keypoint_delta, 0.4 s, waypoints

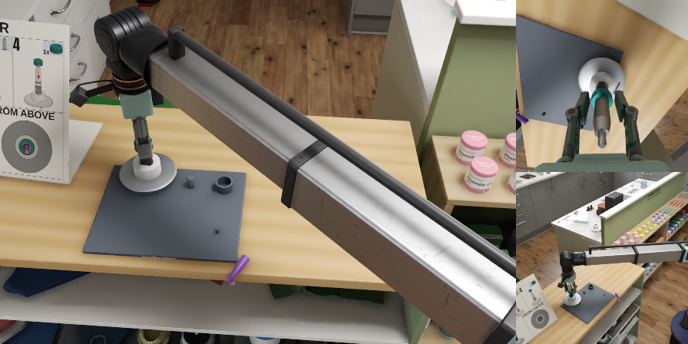R -203 665 760, 0 100 1, -27 -1 96, 42. Camera 762, 1 70 72, 100 -2 0

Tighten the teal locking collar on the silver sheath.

R500499500543499539459500458
